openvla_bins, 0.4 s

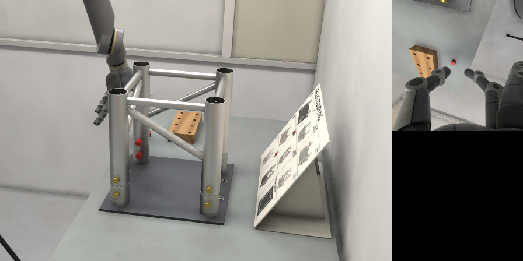R -202 -59 1755, 19 74 64, -98 15 12, 31, tips 0 -29 176, 30 122 159, 0 26 178, -30 125 157. Base. Camera 775, 4 -91 -41

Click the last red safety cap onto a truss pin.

138 132 143 171 161 149 53 128 128 128 128 128 128 128 128 128 128 128 128 128 128 128
